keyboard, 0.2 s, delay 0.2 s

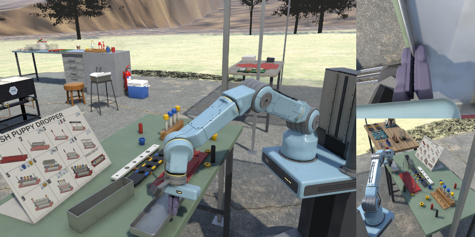R -28 539 693, -11 97 -22, -91 -1 42, 2. Camera 596, -1 33 94, 100 2 0

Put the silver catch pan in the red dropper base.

> d34 f1 w28 x2
